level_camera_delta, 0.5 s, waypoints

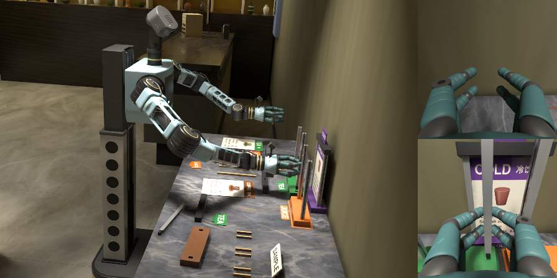R 384 656 1559, 99 1 -10, -10 0 -99, 6, tips 18 -11 130, 19 12 130, -19 12 130, -19 -11 130. L 396 609 2111, 100 0 -9, -9 4 -100, 34, tips 18 25 131, 19 -25 131, -19 -25 131, -19 25 131. Base. Camera 782, 2 34 94, 100 -5 0

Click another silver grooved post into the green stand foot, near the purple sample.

R500513499500499499494t500529482i500454458m500454455r500544460 L500500499499500500499t500501500i500500500m500500500r500500500 B500500500
